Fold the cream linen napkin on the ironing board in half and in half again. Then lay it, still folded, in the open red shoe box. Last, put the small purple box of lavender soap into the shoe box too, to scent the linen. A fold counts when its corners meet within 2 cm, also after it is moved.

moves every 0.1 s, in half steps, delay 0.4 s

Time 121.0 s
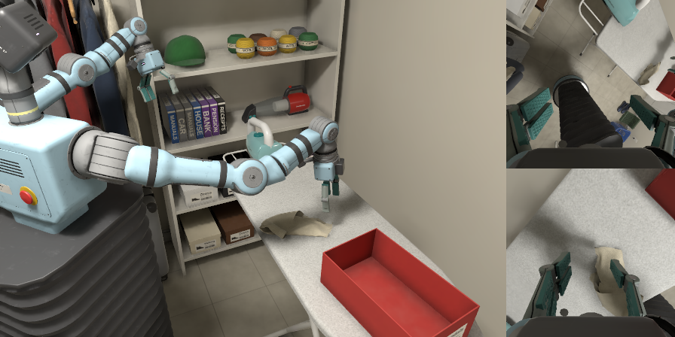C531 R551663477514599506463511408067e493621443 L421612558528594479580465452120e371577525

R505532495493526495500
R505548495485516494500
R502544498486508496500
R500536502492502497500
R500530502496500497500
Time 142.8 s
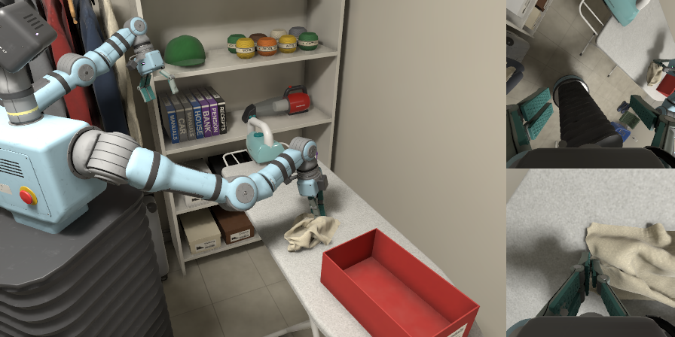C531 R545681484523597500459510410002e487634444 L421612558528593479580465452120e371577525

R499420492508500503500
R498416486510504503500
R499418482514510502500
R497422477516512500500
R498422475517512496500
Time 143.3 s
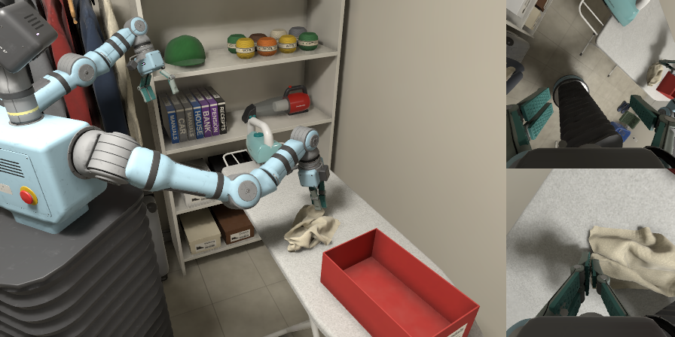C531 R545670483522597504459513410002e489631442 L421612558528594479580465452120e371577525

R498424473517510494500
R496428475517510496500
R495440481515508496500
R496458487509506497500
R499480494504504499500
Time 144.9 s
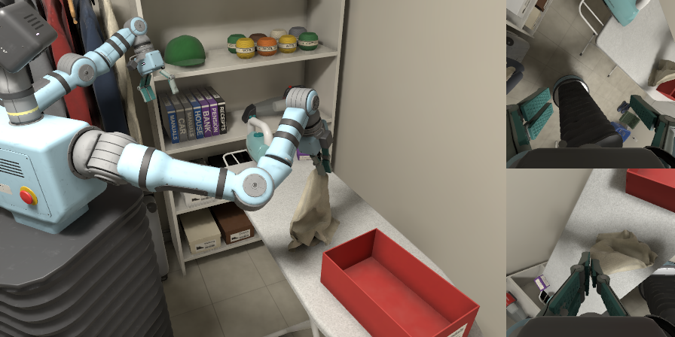C531 R544634474529593523448536422002e497615421 L421612558528594479580465452120e371577525

R513426494518506490500
R517428496518504490500
R520430501520504491500
R521432505524504491500
R523432507524504491500
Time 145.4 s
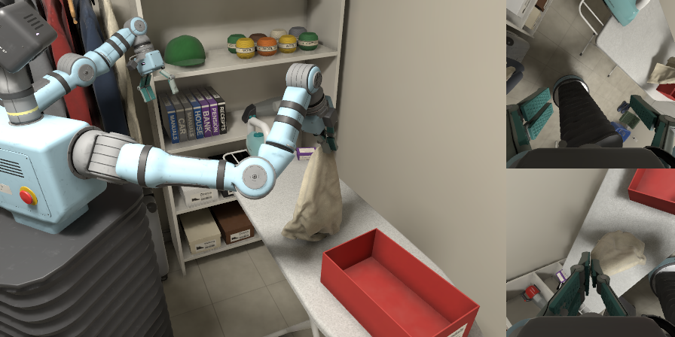C531 R545616470533589532447546429002e498607419 L421612558528594479580465452120e371577525

R525434508524504491500
R521442509518506490500
R517454509511506492500
R509474505
hold
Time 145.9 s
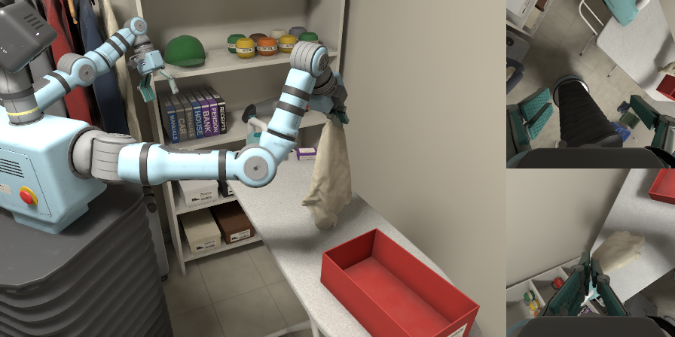C531 R551596470541578548448563442002e499601423 L421612558528594479580465452120e371577525

hold
hold
hold
hold
hold
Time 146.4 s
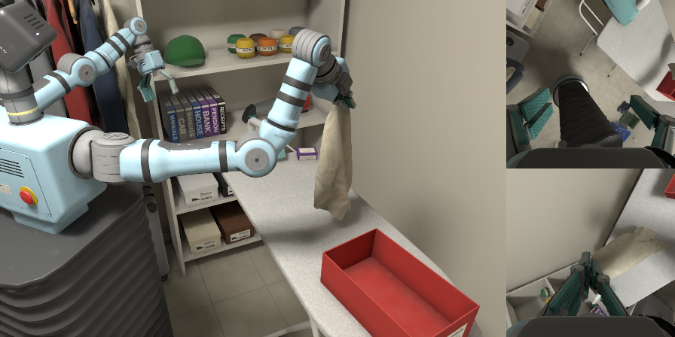C531 R554588472545572552449569448002e499597429 L421612558528594479580465452120e371577525

hold
hold
hold
hold
hold
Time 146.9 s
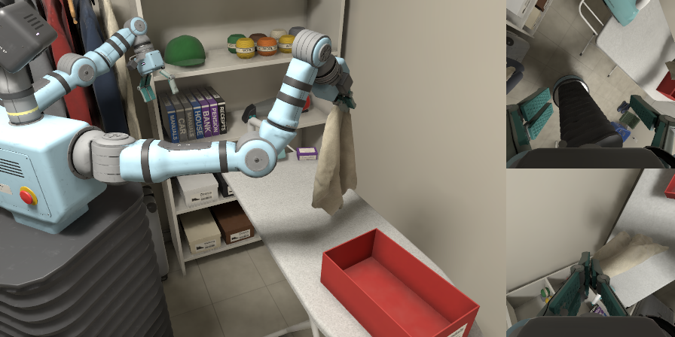C531 R554588472545572552449569448002e499598429 L421612558528594479580465452120e371577525

hold
hold
hold
hold
hold
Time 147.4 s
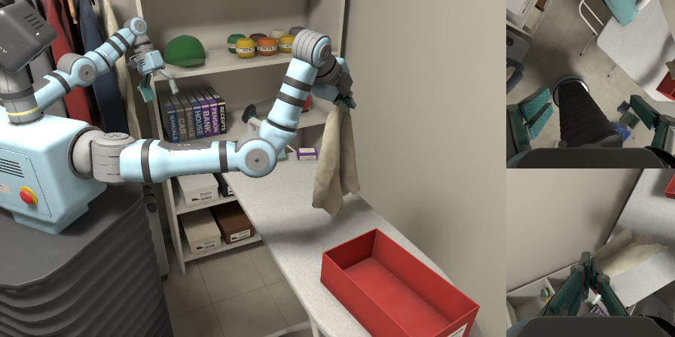C531 R554588472545572552449569448002e499598429 L421612558528594479580465452120e371577525

hold
hold
hold
hold
hold
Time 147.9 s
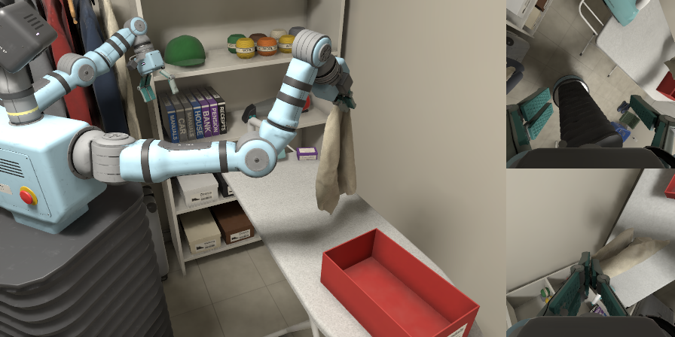C531 R554588472545572552449569448002e499598429 L421612558528594479580465452120e371577525

hold
hold
hold
hold
hold
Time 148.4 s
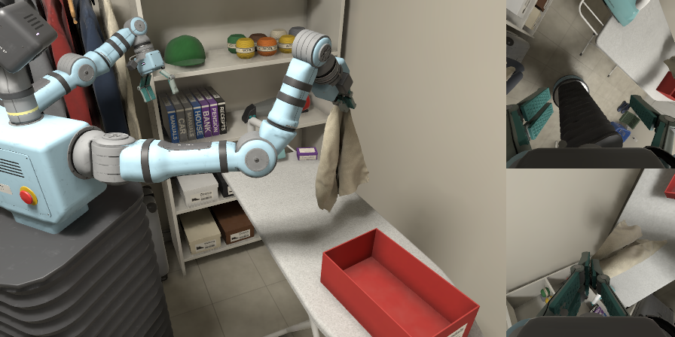C531 R554588472545572552449569448002e499598429 L421612558528594479580465452120e371577525

hold
hold
hold
hold
hold
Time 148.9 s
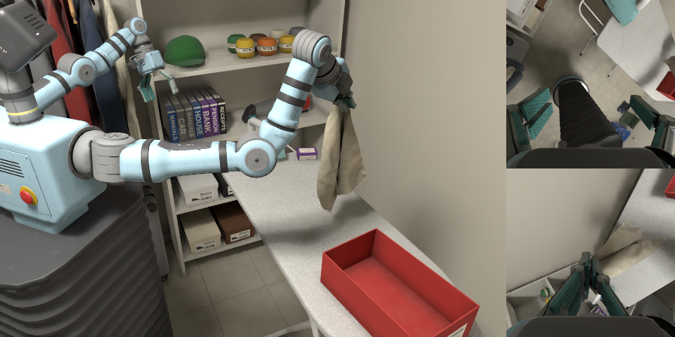C531 R554588472545572552449569448002e499598429 L421612558528594479580465452120e371577525

hold
hold
hold
hold
hold
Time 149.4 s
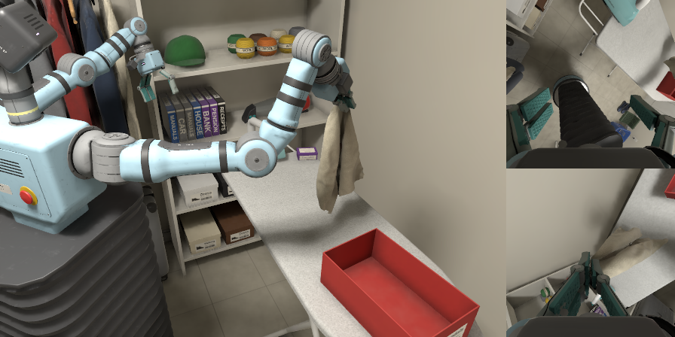C531 R554588472545572552449569448002e499598429 L421612558528594479580465452120e371577525

hold
hold
hold
hold
hold
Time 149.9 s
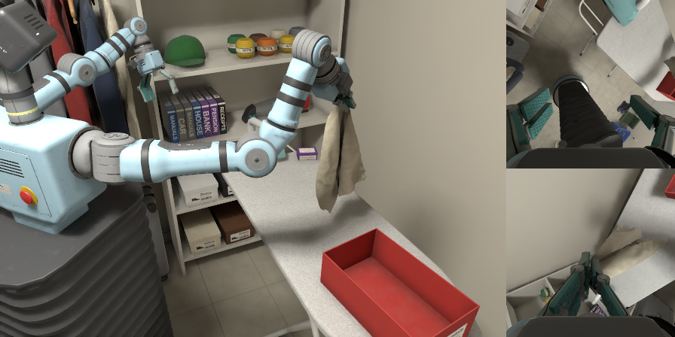C531 R554588472545572552449569448002e499598429 L421612558528594479580465452120e371577525

hold
hold
hold
hold
hold
hold
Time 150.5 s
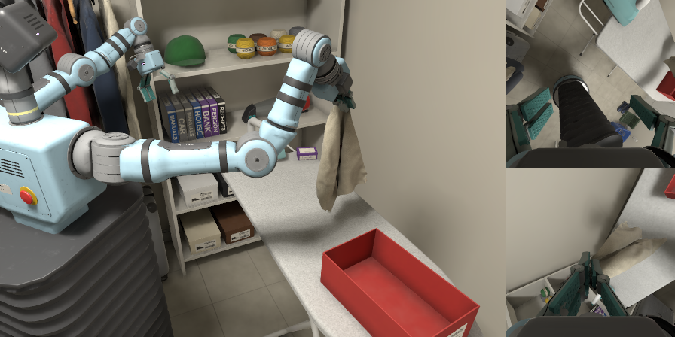C531 R554588472545572552449569448002e499598429 L421612558528594479580465452120e371577525

hold
hold
hold
R500498500
R500490500e500492500 L500490500e500490500
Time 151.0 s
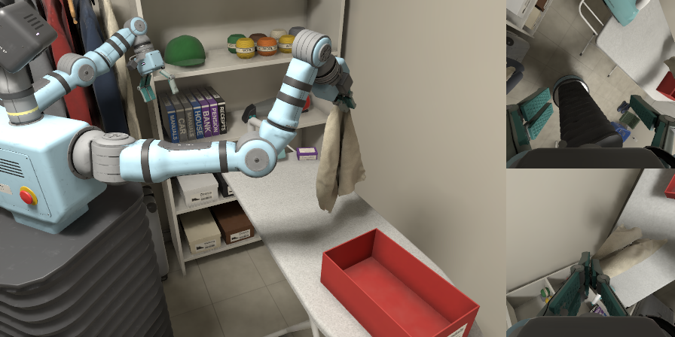C531 R554588472545572552449569448002e499598429 L421612558528594479580465452120e371577525

R498474500e500476498 L500474500e500474500
R498458500e500460500 L498458500e500458500
R498448500e499452506 L498450500e498446498
R498446500e499450508 L498448500e498444498
R500454500e500456500 L500454500e500454500
R500466500500500498500e500466488 L500466502e501470504
R500484500e500482486 Le502488502
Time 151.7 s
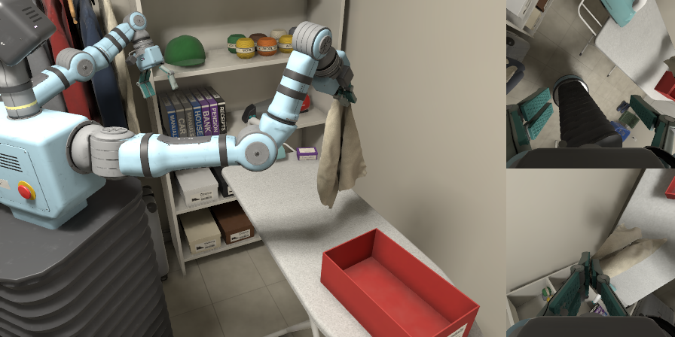C531 R554583472545572552449569448002e499593429 L421607558528594479580465452120e370572525

hold
hold
L500498500
hold
hold
